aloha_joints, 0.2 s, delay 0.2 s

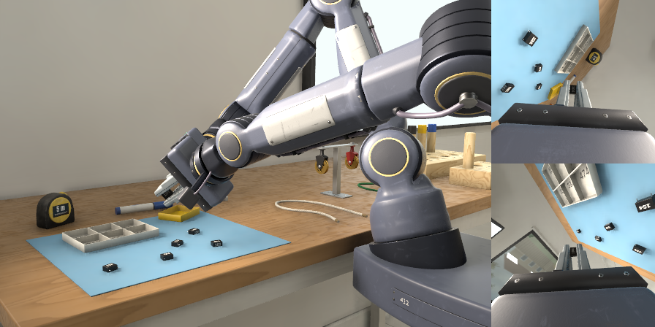R joints 59 6 8 122 79 44 162, 424 -404 100, 84 24 -49, -55 34 -76, 13. L joints -28 70 37 73 137 -11 109, 441 -381 98, 16 -86 -49, 55 -34 77, 13. Torso joints 453. Camera 807 372 280, -57 -81 -15, -82 58 0
[-0.487, 1.229, 0.647, 1.273, 2.391, -0.185, 1.902, 0.12, 1.028, 0.107, 0.141, 2.134, 1.376, 0.763, 2.833, 0.12, 0.453]

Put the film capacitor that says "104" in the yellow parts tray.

[-0.493, 1.229, 0.643, 1.271, 2.389, -0.183, 1.902, 0.08, 1.033, 0.106, 0.136, 2.132, 1.370, 0.771, 2.834, 0.29, 0.453]
